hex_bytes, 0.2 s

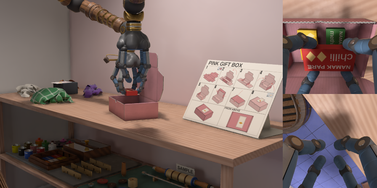R -29 160 1479, 0 100 0, 80 0 -60, 32, tips 0 -26 179, 25 0 179, 0 26 178, -26 0 178. L -61 255 1820, -1 100 0, -91 0 41, 77, tips 0 48 178, 49 1 178, -1 -48 178, -50 -1 178. Base. Camera 373, 0 15 99, 100 0 0

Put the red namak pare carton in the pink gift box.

800800800800800800D68800800800800800800800800800800800800878711800800800800AEC8008008008007F080080E801800800800800800800800
